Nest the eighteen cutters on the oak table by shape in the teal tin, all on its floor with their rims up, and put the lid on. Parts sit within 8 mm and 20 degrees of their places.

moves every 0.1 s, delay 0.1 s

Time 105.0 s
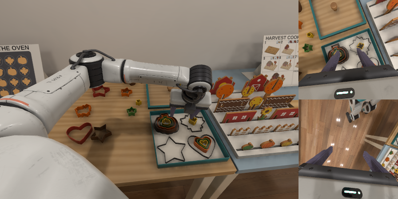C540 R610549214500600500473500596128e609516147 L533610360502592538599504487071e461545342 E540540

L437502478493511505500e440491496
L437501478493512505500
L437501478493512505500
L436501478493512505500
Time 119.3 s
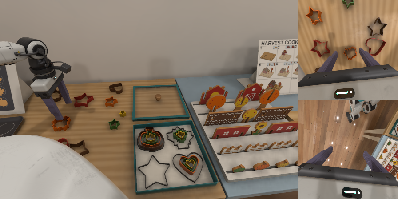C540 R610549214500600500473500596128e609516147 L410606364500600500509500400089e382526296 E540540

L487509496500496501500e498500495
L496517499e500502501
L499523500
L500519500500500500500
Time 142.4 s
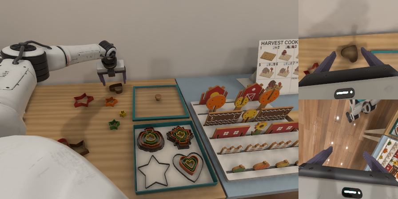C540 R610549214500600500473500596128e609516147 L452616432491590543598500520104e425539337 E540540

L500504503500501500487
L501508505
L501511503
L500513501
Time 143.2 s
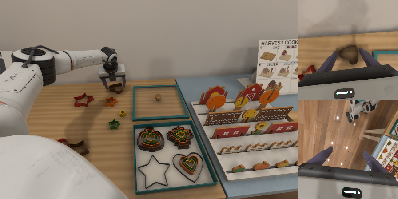C540 R610549214500600500473500596128e609516147 L452623433492590543598500519091e428542338 E540540

hold
L500501500
hold
hold
L500500500499500500478
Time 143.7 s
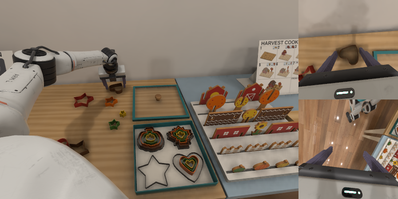C540 R610549214500600500473500596128e609516147 L452624433492590543598500519091e428542338 E540540

hold
hold
hold
hold
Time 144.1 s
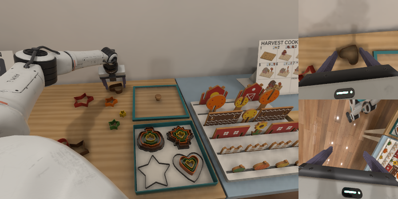C540 R610549214500600500473500596128e609516147 L452624433492590542598500519086e429542338 E540540

hold
L500499500
L500495500500500500492
L500489500
L500479499
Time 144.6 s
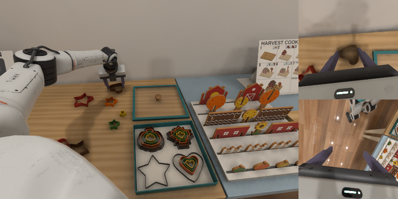C540 R610549214500600500473500596128e609516147 L452623433492590542598500519077e429542338 E540540

L502470497500502500500
L508470488500507500500e481484494
L516476478500514500500
L526487465500522500500
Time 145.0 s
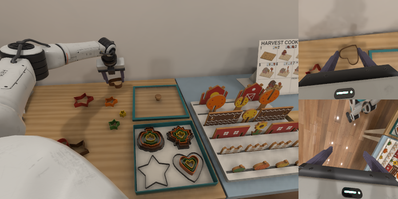C540 R610549214500600500473500596128e609516147 L454611431494590543599500514077e423536337 E540540

L534495454499527500500
L537499449499530499500
L539501448499532499500
L539501448499532500500
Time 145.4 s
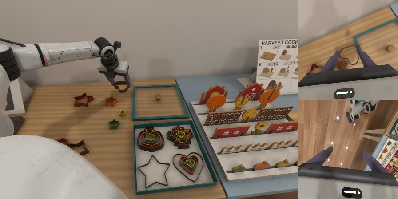C540 R610549214500600500473500596128e609516147 L467607412510590543597501475077e410535330 E540540

L539501448499532500500
L540501448498532500500
L539501448498532500500
L539501448499532500500
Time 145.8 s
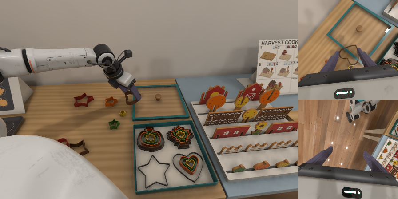C540 R610549214500600500473500596128e609516147 L485607390528590533574501433077e404535325 E540540

L539501448499532499500
L540500448499532499500e509498508
L539501448499531500500e514497512
L539501448499531500500e519498515
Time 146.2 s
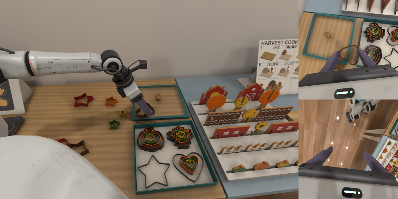C540 R610549214500600500473500596128e609516147 L502608367540590515534501406077e406535327 E540540

L538500448499531500500
L538499449500531500500
L538500448500532500500
L539500448499531500500
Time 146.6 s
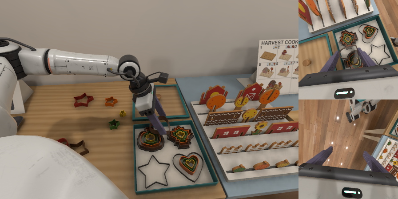C540 R610549214500600500473500596128e609516147 L519608344542590495487501401077e417535334 E540540

L538500450499530500500e547499517
L534501454499528499500
L529502460500524499500
L519509473500516500500
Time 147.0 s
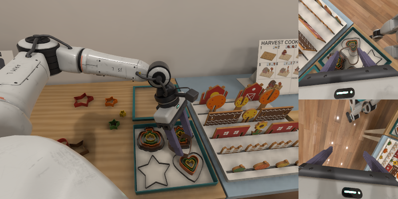C540 R610549214500600500473500596128e609516147 L535608322535590476444500417077e437535341 E540540

L510514487500508500500
L504514495499503499500
L501510499
L500505500500500500500
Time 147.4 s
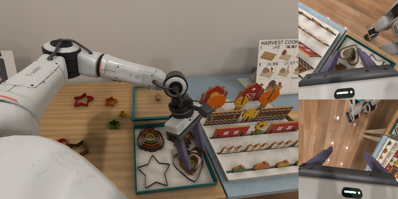C540 R610549214500600500473500596128e609516147 L541613314531590470431500428077e446538342 E540540

hold
hold
hold
hold
L501502501
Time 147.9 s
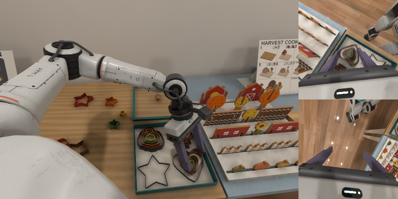C540 R610549214500600500473500596128e609516147 L541614314531590470431500428077e447539342 E540540

L501504501501500499500
L501507500
L500509500500500500500
L500511500
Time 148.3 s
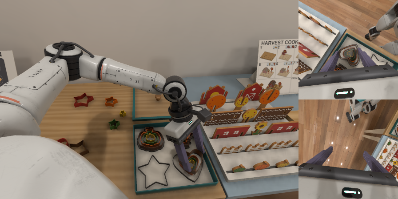C540 R610549214500600500473500596128e609516147 L541616314532590471431501428077e447540342 E540540

L500511500
L500510500
L500509500
L500507500
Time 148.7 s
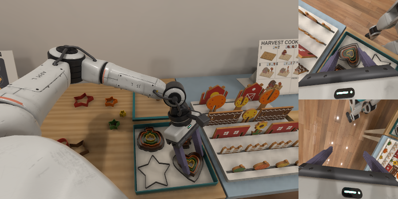C540 R610549214500600500473500596128e609516147 L541621314531590470431500428077e447542342 E540540

L500504500
L500502500
hold
hold
L500500500
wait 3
L500500500500500500513
hold
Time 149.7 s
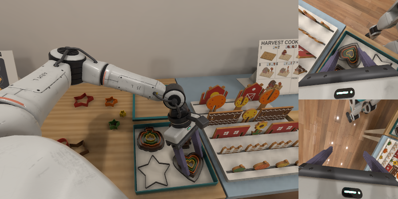C540 R610549214500600500473500596128e609516147 L541622314531590470431500428077e448543342 E540540

hold
hold
L500499500
L500495500
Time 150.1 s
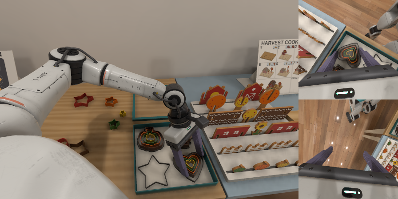C540 R610549214500600500473500596128e609516147 L541622314531590470431500428090e448543342 E540540

L500487501
L498477501
L492473501500499501500
L477480502500498503500
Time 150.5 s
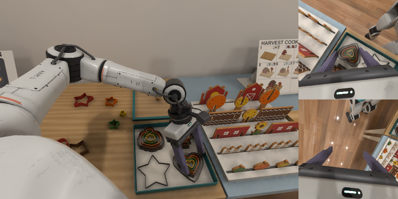C540 R610549214500600500473500596128e609516147 L541617314532590470431501428090e446540342 E540540

L461489504501496504500
L447495506502493506500
L437499507502492507500
L433500507502493507500
